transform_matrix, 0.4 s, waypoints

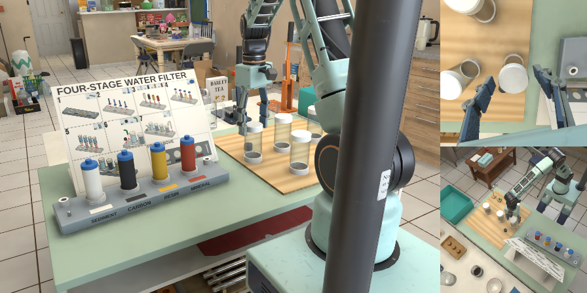R 534 -135 122, 0 0 -100, -28 96 0, 79. Base. Camera -300 415 483, 81 -43 -39, -47 -88 -2
matrix: -0.961 -0.276 0.002 0.534 -0.276 0.961 -0.004 -0.135 -0.001 -0.005 -1.000 0.122; gripper: 0.079
base: 0.000 0.000 0.000

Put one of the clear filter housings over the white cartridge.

matrix: -0.961 -0.277 0.004 0.534 -0.277 0.961 -0.004 -0.135 -0.002 -0.005 -1.000 0.120; gripper: 0.045
